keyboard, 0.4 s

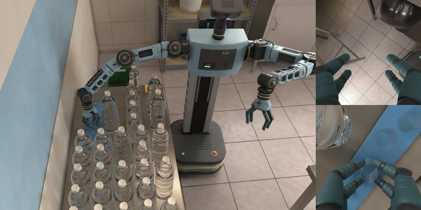R -372 1331 1110, 9 99 -10, -74 0 -67, 13, tips 19 -13 130, 19 16 130, -19 17 130, -19 -14 130. L 508 1078 910, -6 91 -41, -67 27 69, 71, tips 19 43 131, 19 -44 131, -19 -44 131, -19 44 131. Base. Camera 1371, 1 72 69, 100 -1 0

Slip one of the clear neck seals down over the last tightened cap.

R> d1 r16 x13 middle 0 0 1 L> x1
